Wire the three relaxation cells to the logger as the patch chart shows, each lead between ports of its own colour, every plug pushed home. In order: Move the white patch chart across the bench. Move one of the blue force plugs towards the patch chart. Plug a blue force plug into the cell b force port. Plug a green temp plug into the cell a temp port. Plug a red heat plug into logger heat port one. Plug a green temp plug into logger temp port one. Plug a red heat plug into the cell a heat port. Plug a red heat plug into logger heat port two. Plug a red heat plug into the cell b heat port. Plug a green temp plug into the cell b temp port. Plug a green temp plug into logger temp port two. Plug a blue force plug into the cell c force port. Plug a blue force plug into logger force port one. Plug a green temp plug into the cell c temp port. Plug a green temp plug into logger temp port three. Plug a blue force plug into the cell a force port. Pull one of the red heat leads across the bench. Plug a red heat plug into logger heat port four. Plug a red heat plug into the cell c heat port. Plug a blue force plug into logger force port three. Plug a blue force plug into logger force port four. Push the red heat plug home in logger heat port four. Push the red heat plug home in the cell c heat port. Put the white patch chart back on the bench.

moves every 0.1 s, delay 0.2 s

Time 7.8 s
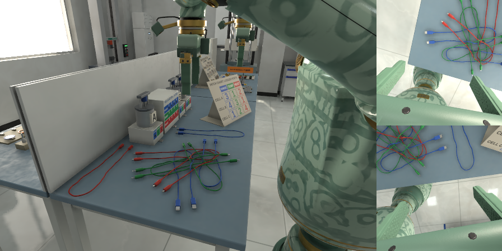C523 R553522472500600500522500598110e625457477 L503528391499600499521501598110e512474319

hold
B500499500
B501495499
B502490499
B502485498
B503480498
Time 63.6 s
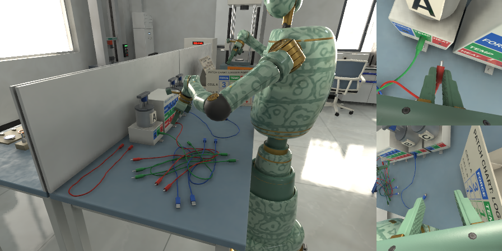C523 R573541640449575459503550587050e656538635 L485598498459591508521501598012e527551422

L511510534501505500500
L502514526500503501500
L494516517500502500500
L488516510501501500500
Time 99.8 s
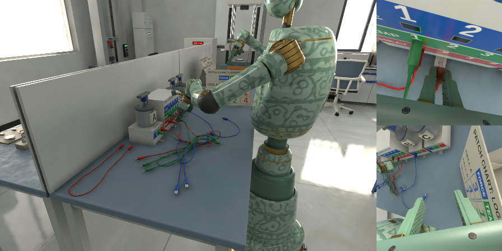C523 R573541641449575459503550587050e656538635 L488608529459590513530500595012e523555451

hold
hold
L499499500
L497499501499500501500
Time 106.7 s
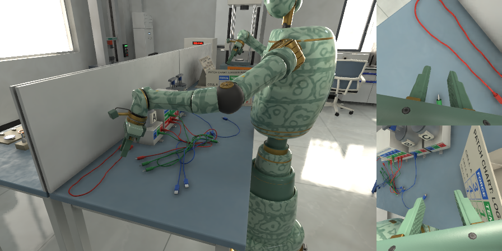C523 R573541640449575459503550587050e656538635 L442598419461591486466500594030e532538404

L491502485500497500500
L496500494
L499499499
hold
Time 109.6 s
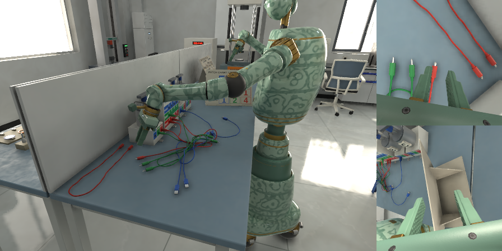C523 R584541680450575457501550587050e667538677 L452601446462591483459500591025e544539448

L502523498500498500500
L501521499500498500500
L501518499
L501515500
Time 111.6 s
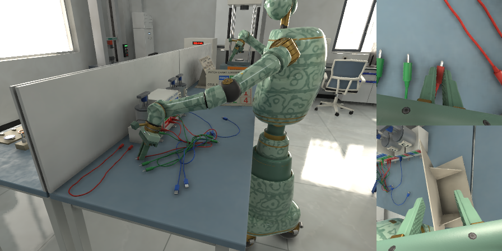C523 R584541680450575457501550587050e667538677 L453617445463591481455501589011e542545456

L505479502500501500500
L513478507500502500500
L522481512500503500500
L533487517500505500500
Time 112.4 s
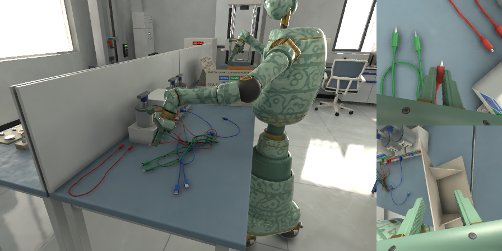C523 R584541680450575457501550587050e667538677 L469605454460590484463500593011e555539437

L548499527500507499500
L543498530500508499500
L537496535500508499500
L528494541500507499500e496502503
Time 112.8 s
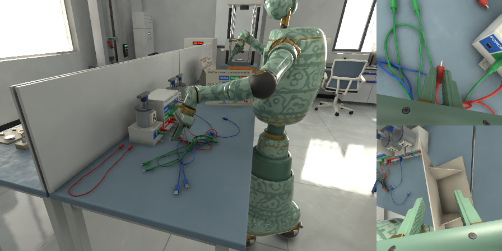C523 R584541680450575457501550587050e667538677 L490604466458590488473500596011e564533428

L521492546500507499500
L516490550500508499500
L514489552500508500500
L512488552500508500500
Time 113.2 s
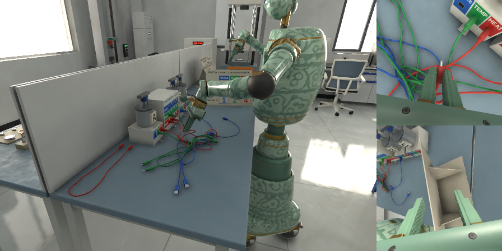C523 R584541680450575458501550587050e667538677 L501601484458590493484500599011e563533428

L512488552500507500500
L512489552500507500500
L512489552500508500500
L512488552501508500500
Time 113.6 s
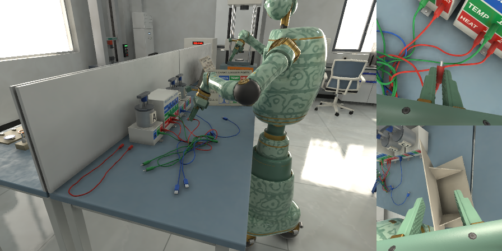C523 R584541680450575458501550587050e667538677 L506596507457590497495501600011e555542438

L512488552501507500500
L512491552500507500500
L511493552500508500500
L510499553501508500500
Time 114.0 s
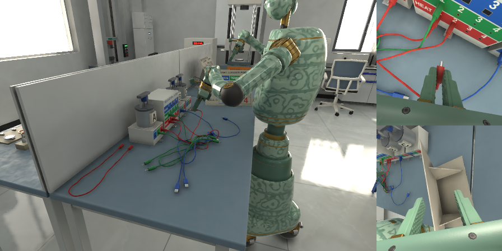C523 R584541680450575458501550587050e667538677 L511591529457590503506500600011e545549454

L509505552501507500500
L508509552501507500500
L507512552501507500500
L506515550501507500500
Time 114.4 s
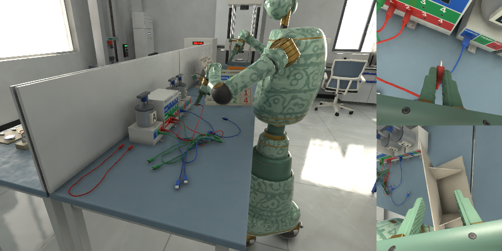C523 R584541680450575458501550587050e667538677 L515592552458590507518500598011e539553474

L504516546501507500500
L499518538501506500500
L493520529501504500500
L488520519e502501515
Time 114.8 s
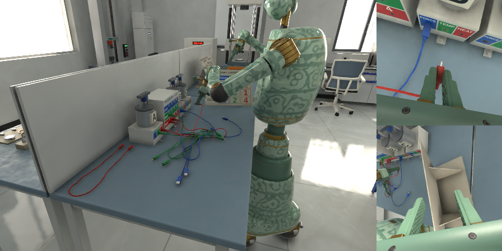C523 R584541680450575458501550587050e667538677 L516599573459591511528500596011e539557493

L485518511501501501500
L486512505
L489507502
L492503501
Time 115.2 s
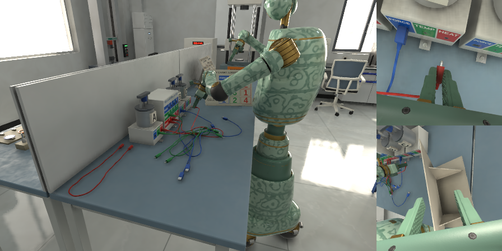C523 R584541680450575458501550587050e667538677 L511607581459590513530501595011e541558502

L496500501
L498499500
hold
hold
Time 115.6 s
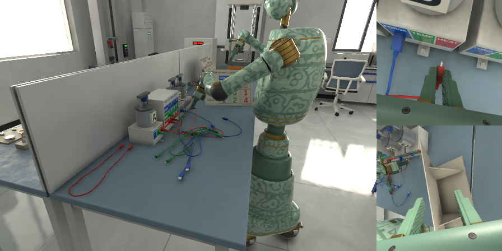C523 R584541680450575457501550587050e667538677 L508608582459590513531500595011e541558503

hold
hold
hold
hold
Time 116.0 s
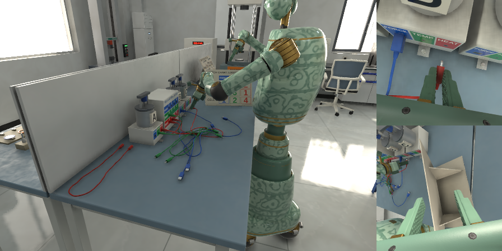C523 R584541680450575457501550587050e667538677 L508608582459590513531500595011e541558503

hold
hold
hold
hold
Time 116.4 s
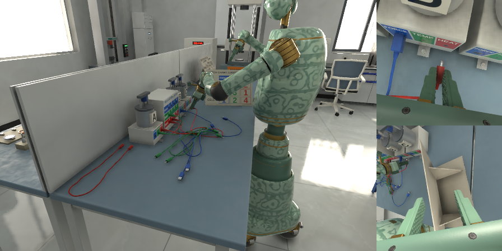C523 R584541680450575457501550587050e667538677 L508608582459590513531500595011e541558502

hold
hold
hold
hold
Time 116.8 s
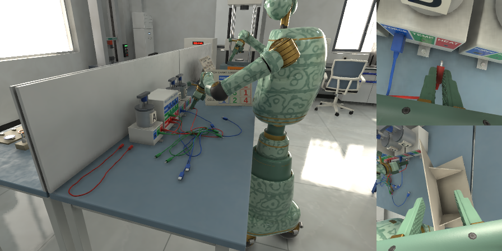C523 R584541680450575457501550587050e667538677 L508608582459590513530500595011e541558502

hold
hold
hold
hold
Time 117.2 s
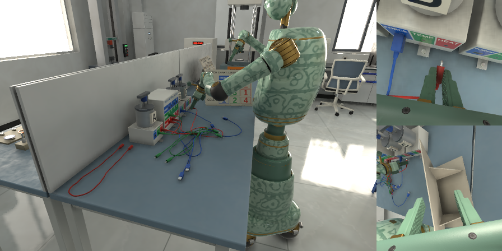C523 R584541680450575457501550587050e667538677 L508608582459590513530500595011e541558502

hold
hold
hold
hold
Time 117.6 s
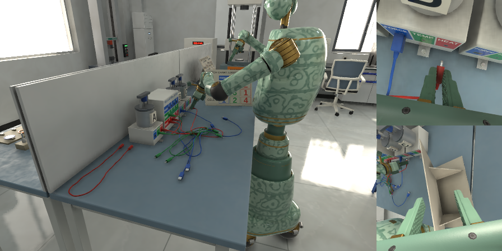C523 R584541680450575457501550587050e667538677 L508608582459590513530500595011e541558502

hold
hold
hold
hold
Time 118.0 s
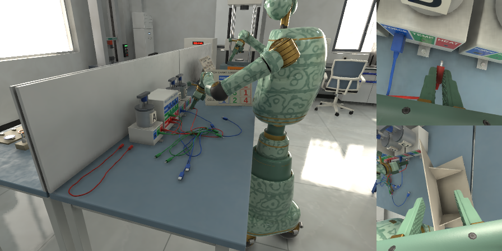C523 R584541680450575457501550587050e667538677 L508608582459590513531500595011e541558502

hold
hold
hold
L499500501
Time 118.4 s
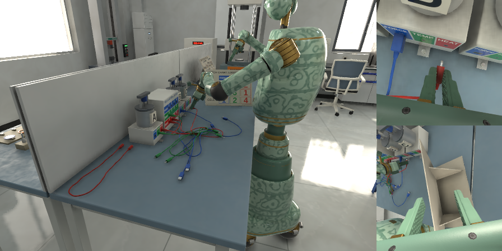C523 R584541680450575457501550587050e667538677 L508608582459590513530500595011e541558502

L497500501
L495499502
L493499503
L493499503499500499500
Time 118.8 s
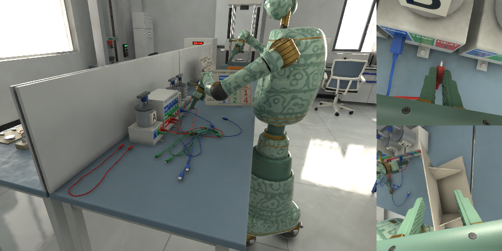C523 R584541680450575457501550587050e667538677 L507608582459590513531500595011e541558503

L493499503
L493500503
L494500502
L496499501
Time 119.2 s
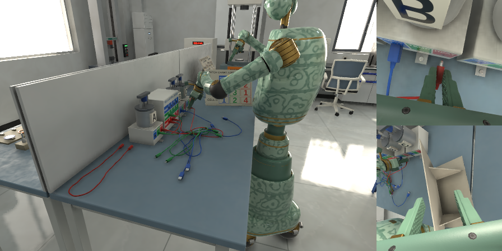C523 R584541680450575457501550587050e667538677 L504608583460591512531501595011e540557505

L496499501
L497500501
L498500501
hold
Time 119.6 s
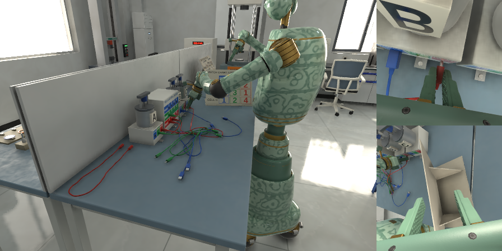C523 R584541680450575457501550587050e667538677 L502608584460591512531501595011e540556506

L499500501
hold
hold
L498500501
